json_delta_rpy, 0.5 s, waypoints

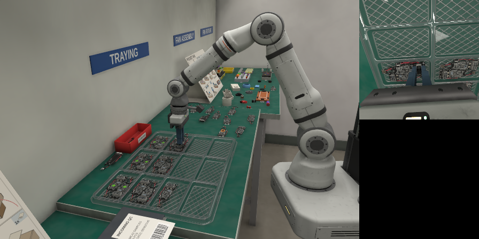R 524 -163 927, 0 0 -100, 27 96 0, 12. Base. Camera 490 873 1410, 3 -93 -35, -100 -2 -3

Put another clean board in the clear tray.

{"arm": {"position": {"x": 13.8, "y": 201.9, "z": 0.9}, "rotation": {"roll": 0.3, "pitch": 0.1, "yaw": -1.0}, "grip": 0.08}}
